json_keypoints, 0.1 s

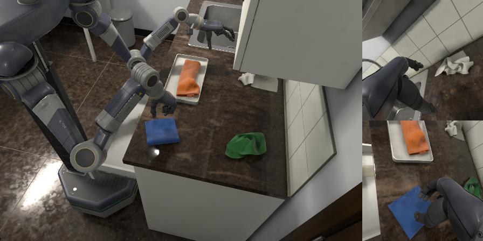R 457 -51 1001, -18 -20 -96, 64 72 -27, 33, tips 14 23 124, 24 71 125, 6 71 125, -10 40 66, -22 39 60. L 633 420 1043, 49 9 -87, -85 -16 -50, 96, tips 15 12 123, 24 -104 125, 6 -106 125, -10 -41 65, -21 -39 59. Base. Camera 658 -655 1761, -11 61 -79, 97 23 3
{"right": {"points": [479.2, -27.2, 1116.7, 440.2, -70.3, 1008.5, 474.0, -32.5, 994.1], "thumb": [14.4, 23.2, 124.1], "index": [23.7, 70.9, 125.3], "middle": [6.4, 70.8, 125.4], "ring": [-9.7, 40.0, 66.0], "little": [-21.6, 39.0, 59.7]}, "left": {"points": [573.8, 409.0, 1146.8, 583.4, 410.7, 1013.9, 682.2, 429.3, 1071.9], "thumb": [14.9, 12.0, 122.9], "index": [23.7, -104.1, 124.9], "middle": [6.2, -106.3, 125.3], "ring": [-10.0, -40.6, 65.5], "little": [-21.1, -38.7, 59.4]}, "base": [0.0, 0.0, 0.000]}

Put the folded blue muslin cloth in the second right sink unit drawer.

{"right": {"points": [485.2, -35.9, 1117.2, 441.1, -74.1, 1009.0, 479.4, -40.4, 994.5], "thumb": [14.6, 22.9, 124.2], "index": [23.6, 71.0, 125.3], "middle": [6.4, 70.9, 125.4], "ring": [-9.7, 40.1, 66.1], "little": [-21.7, 39.5, 59.2]}, "left": {"points": [573.7, 409.0, 1146.9, 583.4, 410.6, 1014.0, 682.1, 429.2, 1072.0], "thumb": [14.6, 12.6, 122.8], "index": [23.9, -105.8, 124.1], "middle": [6.3, -105.8, 125.2], "ring": [-10.0, -40.6, 65.6], "little": [-20.8, -38.8, 59.5]}, "base": [-0.2, 0.0, 0.000]}
